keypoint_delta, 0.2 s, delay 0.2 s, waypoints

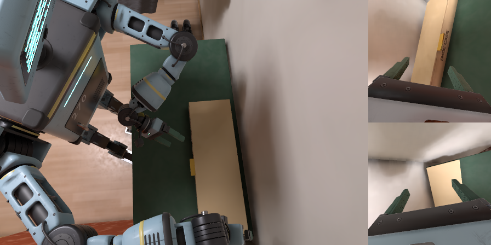R 134 738 -143, 38 90 -20, -92 37 -8, 107. L -38 888 169, 79 48 -37, -53 85 -4, 99. Base. Camera 1039, 0 96 27, 100 0 0

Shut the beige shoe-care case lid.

R500500499504499501496503501 L507460534471521498504517499 B500500500
